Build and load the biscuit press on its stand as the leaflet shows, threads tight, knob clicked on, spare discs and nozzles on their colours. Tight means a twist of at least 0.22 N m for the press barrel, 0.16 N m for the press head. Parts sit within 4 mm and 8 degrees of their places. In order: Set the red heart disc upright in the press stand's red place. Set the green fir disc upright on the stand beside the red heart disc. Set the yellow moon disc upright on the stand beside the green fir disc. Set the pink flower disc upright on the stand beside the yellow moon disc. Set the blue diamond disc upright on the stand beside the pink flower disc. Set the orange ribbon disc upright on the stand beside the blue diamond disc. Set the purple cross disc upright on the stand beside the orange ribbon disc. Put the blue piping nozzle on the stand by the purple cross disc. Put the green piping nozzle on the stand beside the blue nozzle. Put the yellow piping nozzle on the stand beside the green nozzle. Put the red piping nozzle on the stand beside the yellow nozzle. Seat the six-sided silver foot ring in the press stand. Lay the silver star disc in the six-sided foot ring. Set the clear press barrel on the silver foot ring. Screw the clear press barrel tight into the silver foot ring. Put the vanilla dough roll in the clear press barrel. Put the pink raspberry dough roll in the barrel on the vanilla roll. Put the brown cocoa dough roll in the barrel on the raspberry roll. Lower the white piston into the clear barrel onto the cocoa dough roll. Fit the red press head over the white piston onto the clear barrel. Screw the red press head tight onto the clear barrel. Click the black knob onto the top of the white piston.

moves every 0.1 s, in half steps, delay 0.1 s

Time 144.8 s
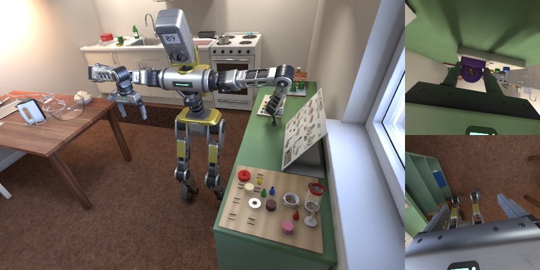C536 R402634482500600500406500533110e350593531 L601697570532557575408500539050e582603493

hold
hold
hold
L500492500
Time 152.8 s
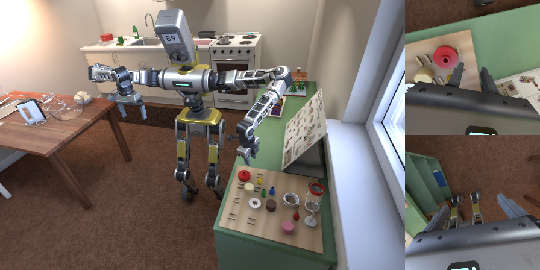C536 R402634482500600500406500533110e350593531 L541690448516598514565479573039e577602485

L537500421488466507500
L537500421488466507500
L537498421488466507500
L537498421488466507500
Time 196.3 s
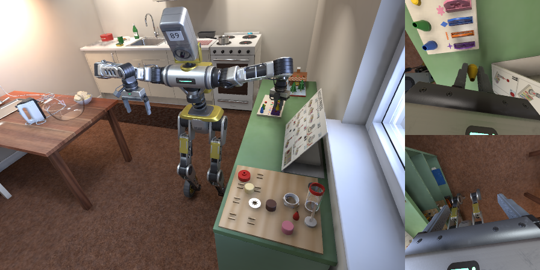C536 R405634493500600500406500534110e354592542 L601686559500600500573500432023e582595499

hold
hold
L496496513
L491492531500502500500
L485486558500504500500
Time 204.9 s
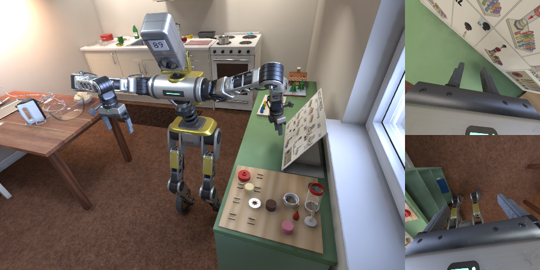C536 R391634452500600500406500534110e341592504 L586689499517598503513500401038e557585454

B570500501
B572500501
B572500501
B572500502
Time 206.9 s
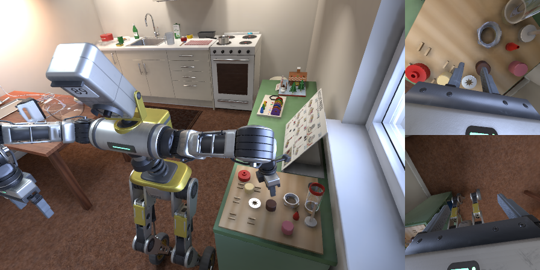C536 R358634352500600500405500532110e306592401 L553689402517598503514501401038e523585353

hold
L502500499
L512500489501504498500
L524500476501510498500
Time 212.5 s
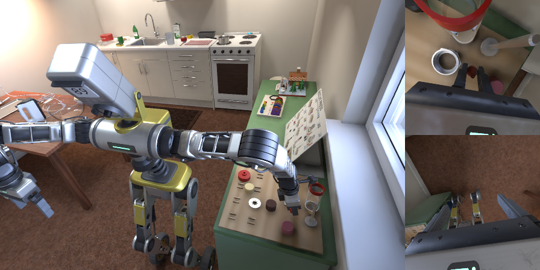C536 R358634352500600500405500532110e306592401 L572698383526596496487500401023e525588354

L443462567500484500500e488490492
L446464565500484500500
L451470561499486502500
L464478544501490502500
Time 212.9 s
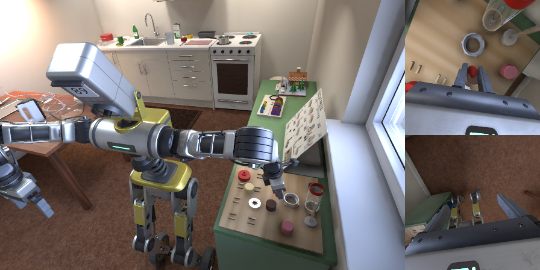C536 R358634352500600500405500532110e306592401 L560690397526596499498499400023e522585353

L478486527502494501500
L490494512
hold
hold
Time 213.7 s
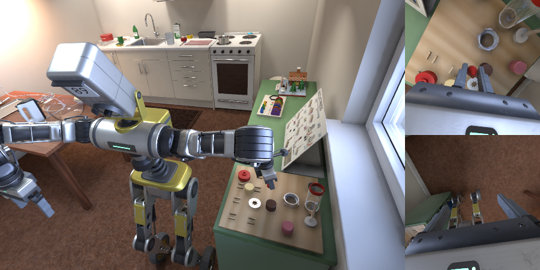C536 R358634353500600500405500532110e306592402 L554685406526597501505500400023e522585354

B474500500
B466500500
B459500501
B454500501
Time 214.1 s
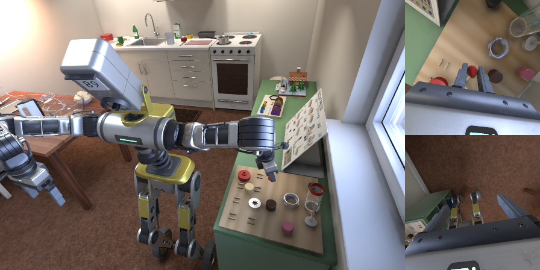C536 R362635365500600500405500532110e310592412 L558685418526597502505500400023e526585364

B448500500
B443500500
B439500500
B435500501
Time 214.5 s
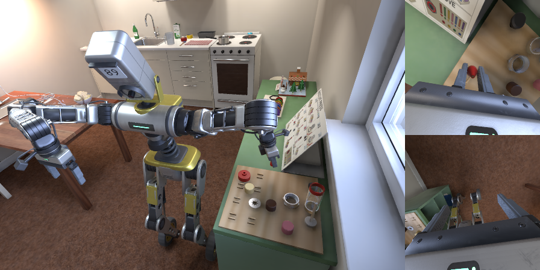C536 R370634387500600500405500532110e317592432 L565685440526597501505500400023e533585385

B432500501
B430500501
B428500500
B428500500
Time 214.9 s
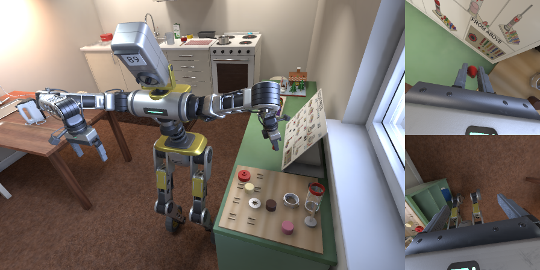C536 R380634415500600500405500532110e326592460 L575685469526597501505500400023e542585412

B428500501
B430500501
B431500500
B434500500
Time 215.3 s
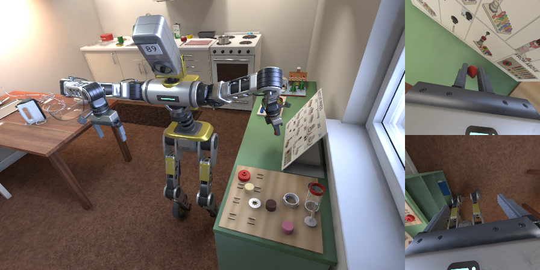C536 R389634444500600500405500532110e336592489 L585685498526597501506500400023e552585442

B438500501
B442500501
B447500500
B453500500
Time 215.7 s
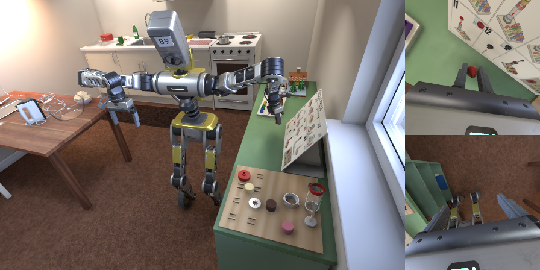C536 R397634467500600500405500532110e345592515 L592685521526597501506500400023e561585468

B459500500
B466500500
B473500500
B480500501
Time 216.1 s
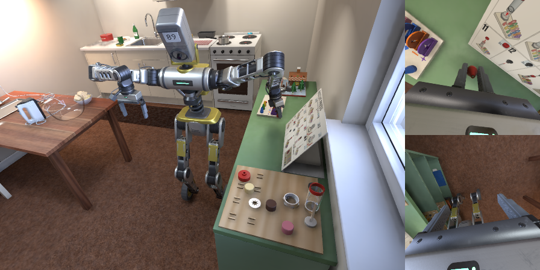C536 R403634484500600500405500532110e350592532 L598685538526597501506500400023e567585485

B487500501
hold
hold
hold
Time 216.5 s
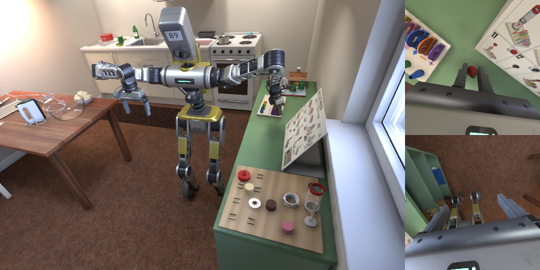C536 R405634490500600500405500531110e352592538 L600685544526597501506500400023e569585491

L498498514500498500500 B499500500
L498494535500494500500
L497490562500490500500
L495488582500488500500
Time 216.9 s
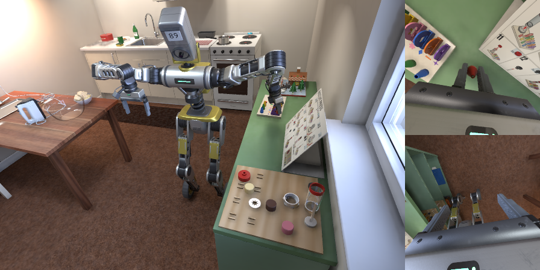C536 R405634490500600500405500531110e352592538 L600684549526597502509500400023e571586492

L492486600500484500500
L492484608500482500500
L492482608500484500500
L492484606500484500500
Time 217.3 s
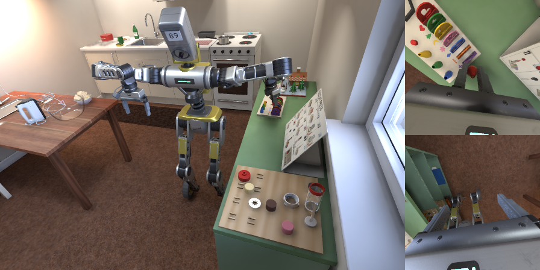C536 R405634490500600500405500531110e352592538 L598681571525597505520500402023e581596501

L495484605501484498500
L495484605501484498500
L493484604500482500500
L493484604500482500500e518580589
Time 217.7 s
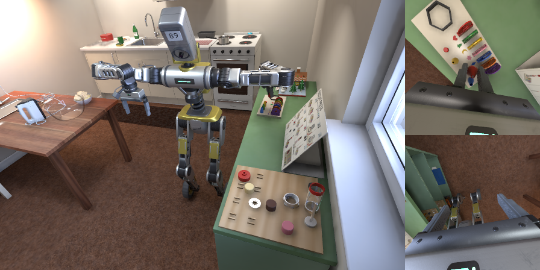C536 R405634490500600500405500531110e352592538 L597677593525597508532499405023e591614515

L492492600501484498500
L493504590501486498500
L495536561500490500500
L499562533
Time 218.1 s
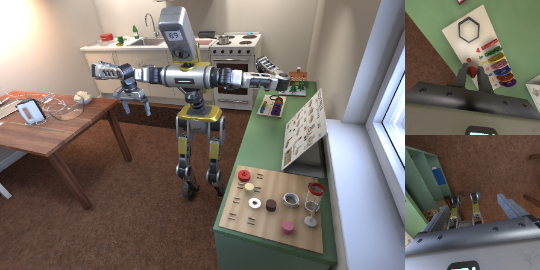C536 R405634490500600500405500531110e352592538 L595677613524597510543499409023e593630535

L499572512502498499500
L499562504
L500540500
L501522498500500500500
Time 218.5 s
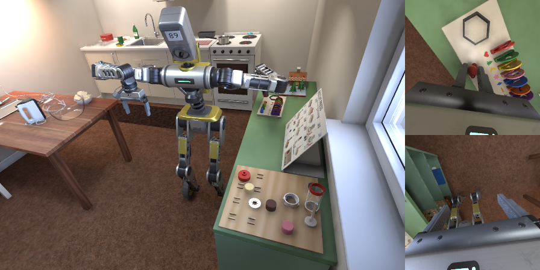C536 R405634490500600500405500531110e352592538 L595691616524596511544500410023e592635539

hold
L500502500
hold
hold
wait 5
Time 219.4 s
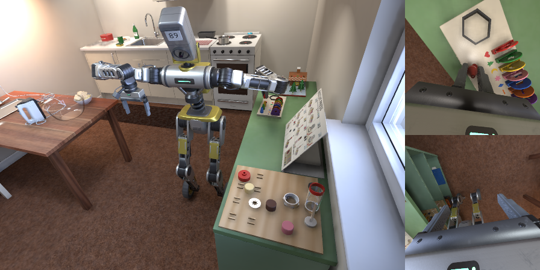C536 R405634490500600500405500531110e352592538 L595692616524596511544500410023e592635539

L501500498
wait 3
L501506496
L504512493
L507520492
L509524492
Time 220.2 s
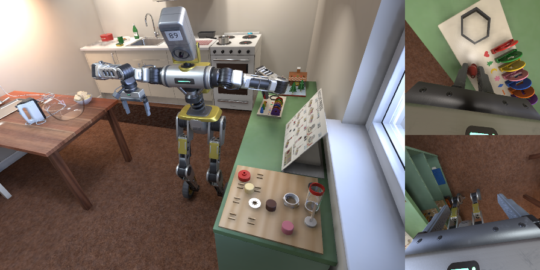C536 R405634490500600500405500531110e352592538 L595694615524596511544500410023e592635538

L506524495
L502524499
L500522500
L500518500500502500500
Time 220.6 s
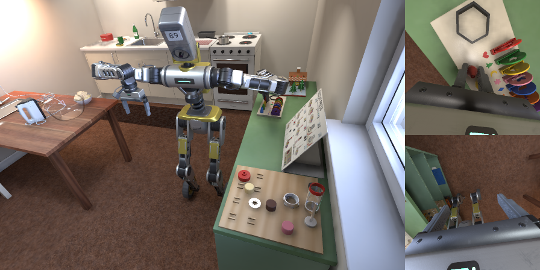C536 R405634490500600500405500531110e352592538 L597699614524596511544500410023e592636537

L498514499
L498508499
hold
hold
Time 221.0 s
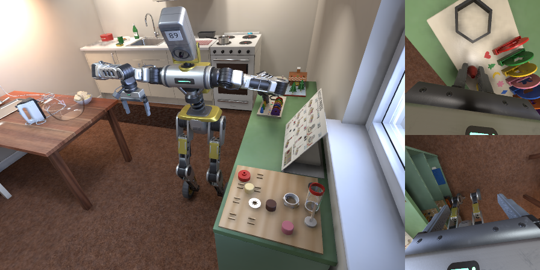C536 R405634490500600500405500531110e352592538 L596702614524596511543500410023e591637537

hold
L501500498499500502511
hold
hold
hold
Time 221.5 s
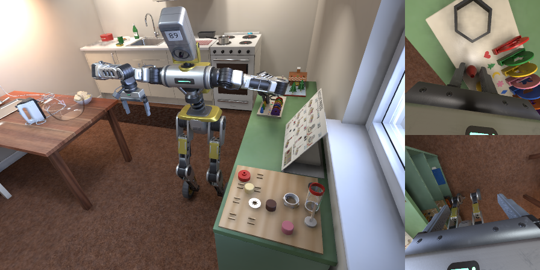C536 R405634490500600500405500531110e352592538 L596702614523597511543500410034e591637537

L499496502
L499490502
L500474500
L502454501
L501438498
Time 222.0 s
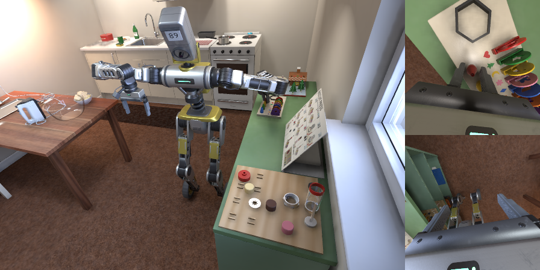C536 R405634490500600500405500531110e352592538 L596699614523597511543500410034e592636537

L498434491
L500442473500502500540
L500462450500506500500
L501484425498508499500
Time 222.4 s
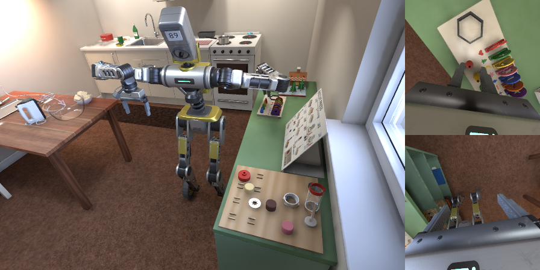C536 R405634490500600500405500531110e352592538 L596686612524597511543500410042e593631534

L500500406498510499500
L499506398500510500500
L497508397499510502500
L498508399499510502500
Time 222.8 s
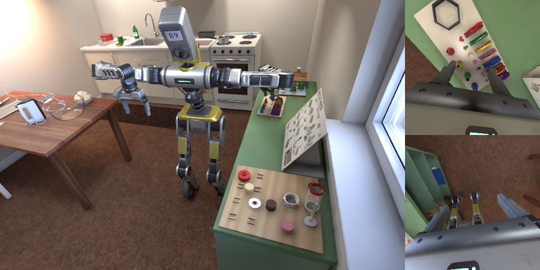C536 R405634490500600500405500531110e352592538 L596685593525596509536500407074e592617518

L499508398500512500500
L499506396500512500500
L499506398500510500500
L498506399499510502500
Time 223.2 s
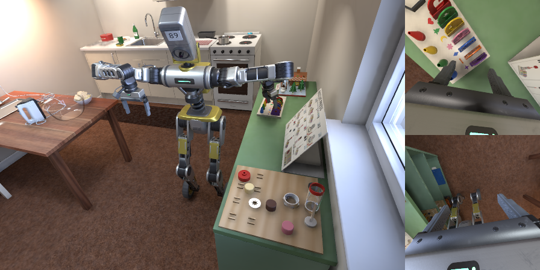C536 R405634490500600500405500531110e352592538 L596686571525596507528500404074e583599503

L498508399499510502500
L499508402498510499500
L499506404498510499500
L498504420500508500500
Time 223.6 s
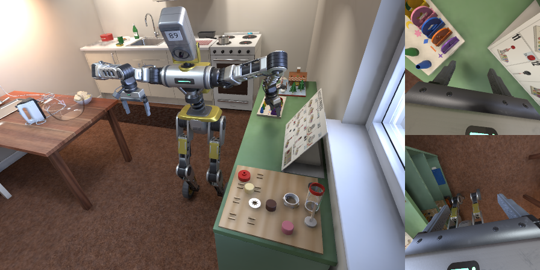C536 R405634490500600500405500531110e352592538 L595688549526596505521500402074e572586494

L499504446500506500500
L500502471
L501500488
hold
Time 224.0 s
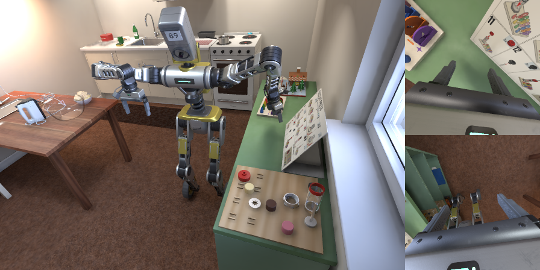C536 R405634490500600500405500531110e352592538 L595688536526596504517500401074e565580490

hold
hold
B503500500
B512500500
B526500499
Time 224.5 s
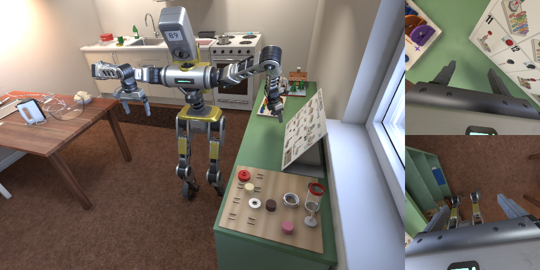C536 R405634489500600500405500531110e352592538 L595688535526596504517499401074e564580490

B539500498
B549500498
B556500498
B561500497
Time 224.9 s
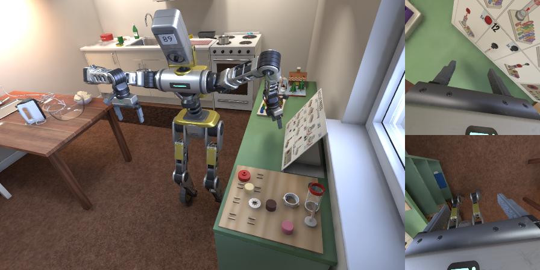C536 R400634475500600500405500532110e348592524 L590688521526596504516499401074e559580475

B564500497
B563500497
B558500498
B551500498
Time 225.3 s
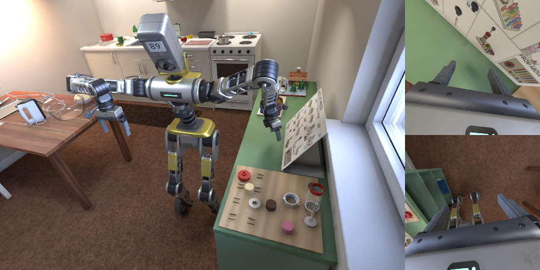C536 R389634447500600500406500533110e339592499 L580688491526596504515500401074e550580449

B542499498
B531499498
B518500499
hold
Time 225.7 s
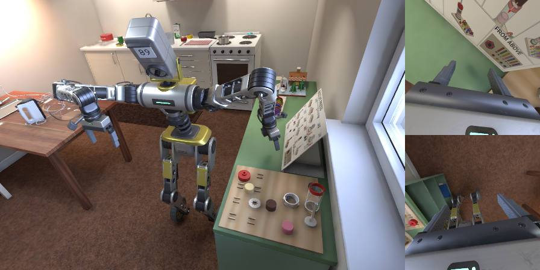C536 R383635431500600500406500533110e332592482 L574688474526596504515500401074e543580430

hold
hold
hold
hold
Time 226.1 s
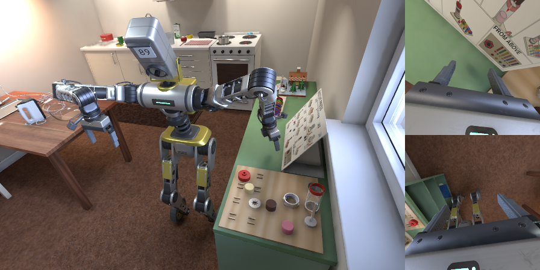C536 R383634432500600500406500533110e332592481 L575688474526596504515500401074e543580429

hold
hold
L500500485500504500500
L502500465500510500500
L503500438500520500500
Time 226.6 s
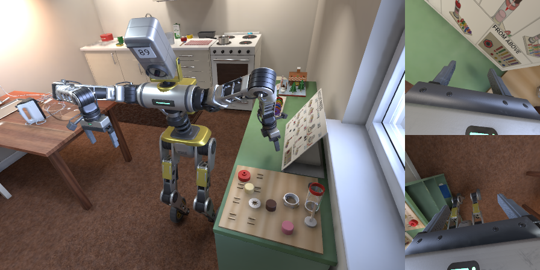C536 R383634431500600500406500533110e332592481 L574688473526597503514500401074e542580429

L504500416500528500500
L505500404500530500500
L507500398500532500500e465480492
L505500395500532500500
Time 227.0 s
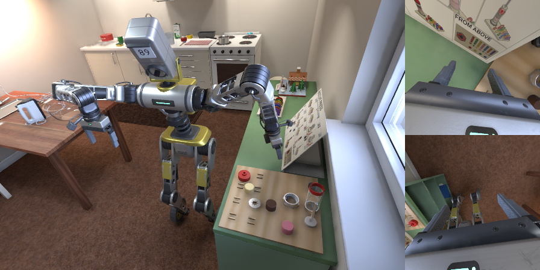C536 R383634431500600500406500533110e332592481 L575688456526596499496500400074e535575426

L503500395500532500500e497470526
L501502396499532502500e525466551
L502500399499532502500e526480539
L505498395498532499500e493504490
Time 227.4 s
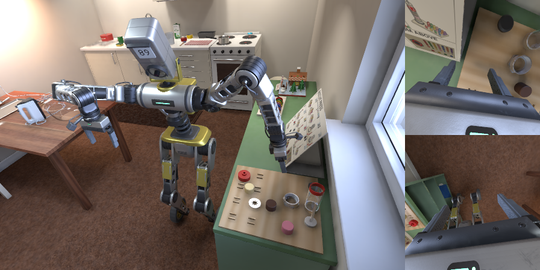C536 R383634431500600500406500533110e332592481 L576689434525597493472500404074e534570431

L503498395498532499500e461522449
L501500396500532500500e459528447
L501500402500530500500e477524466
L501500419500524500500e488520478
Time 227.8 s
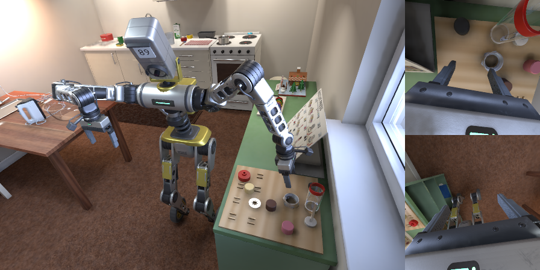C536 R383634431500600500406500533110e332592481 L577689411523597487450500414074e529573424

L501500438500518500500e494516486
L501498461500512500500e500508494
L501500484
L499500496
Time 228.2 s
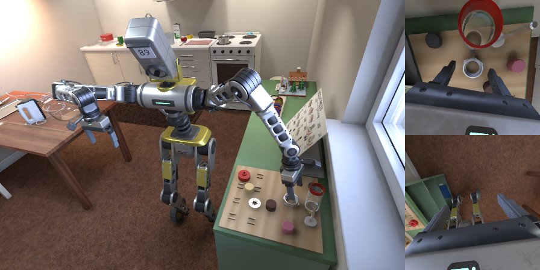C536 R383634431500600500406500533110e332592481 L577689397520597484438500422074e527576421

hold
L500500500500502500500
hold
hold
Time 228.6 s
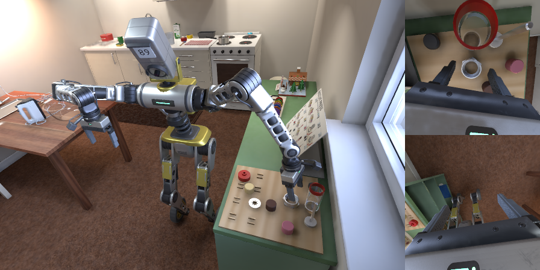C536 R383634431500600500406500533110e332592481 L577689397520597484437500422074e527576421

hold
hold
hold
L501500502
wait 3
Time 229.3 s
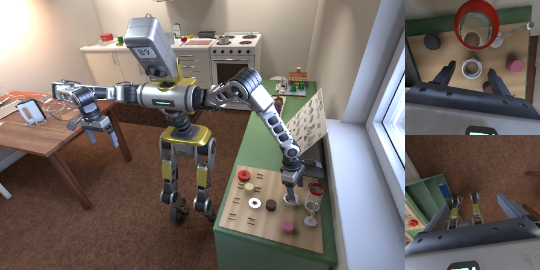C536 R383634431500600500406500533110e332592481 L577689397520597484437500423074e527576421

L498506499
L496516501
L491530502
L489540503498500501500
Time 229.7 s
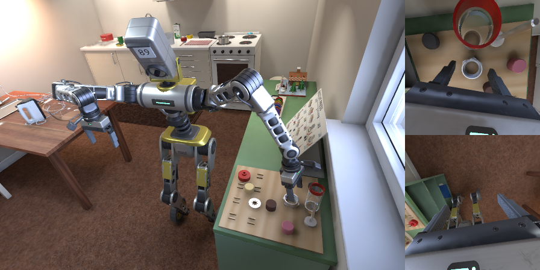C536 R383634431500600500406500533110e332592481 L576691397520597484437500423074e528577421

L493542502
L496538501
L498528499
L500518500
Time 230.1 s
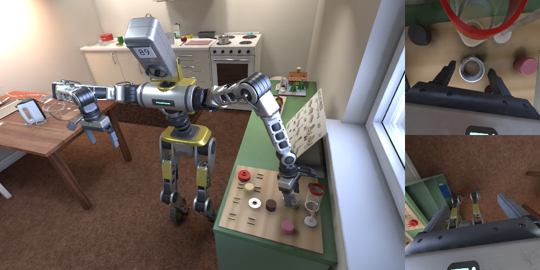C536 R383634431500600500406500533110e332592481 L575700398520597483437499422074e535581422

L500510500
L500506500
hold
hold
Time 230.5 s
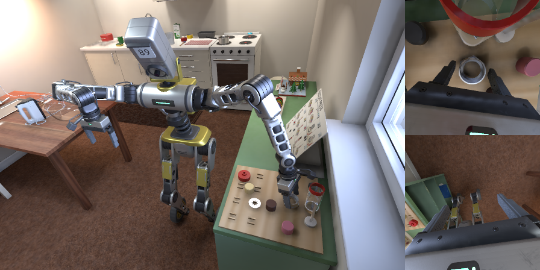C536 R383634431500600500406500533110e332592481 L575702398520597483437499422074e537583422

L500500500500500500493
hold
L500500500500500500493
hold
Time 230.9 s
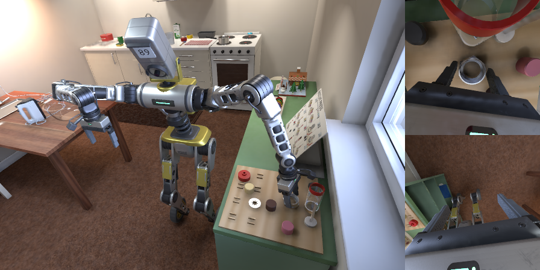C536 R383634431500600500406500533110e332592481 L575702398520597483437499422060e537583422

L500500500500500500493
hold
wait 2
L500492500500500500493
L499480502
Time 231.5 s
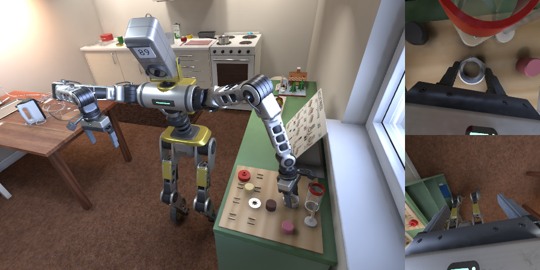C536 R383634431500600500406500533110e332592481 L575702398520597483437499422058e537583422

L497462510499500502500
L496448520497500503500
L492450541489500509500
L490460564485500514500e560448603
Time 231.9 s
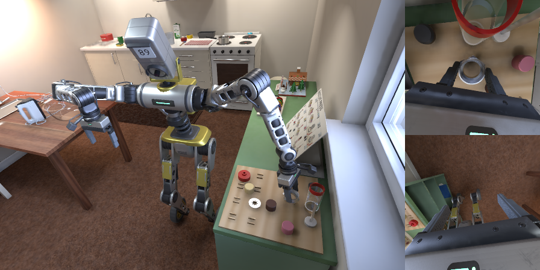C536 R383634431500600500406500533110e332592481 L574694400519597482437498423058e535577425

L485474579483500516500e564462616
L482478582482500518500e555472618
L481480588482500520500e544480621
L481478594480500519500e526484612
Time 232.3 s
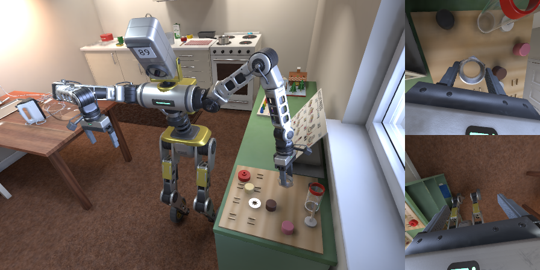C536 R383634431500600500406500533110e332592481 L572687415508595470438481424058e548568449

L480476598478498517500e509484596
L481476601482492513500e497482582
L486476604489482509500
L488476605495472503500e473474549
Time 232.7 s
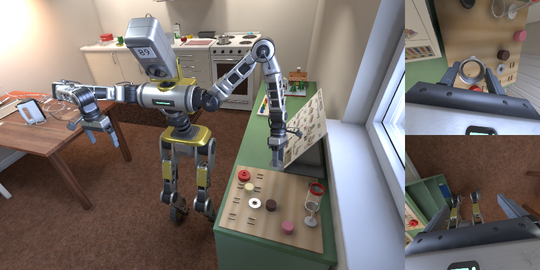C536 R383634431500600500406500533110e332592481 L567682436497590456444462427058e551564472

L491478604497468497500e472474509
L491478602499466496500e478482477
L493478602499466496500e488492461
L494478600499466496500e504506457
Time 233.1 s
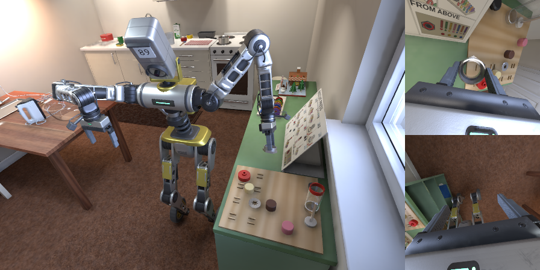C536 R383634431500600500406500533110e332592481 L565678456506588452459459419058e546559476

L494482586499472496500e516518461
L497488562501480496500e520520468
L498494535501488498500e516516480
hold
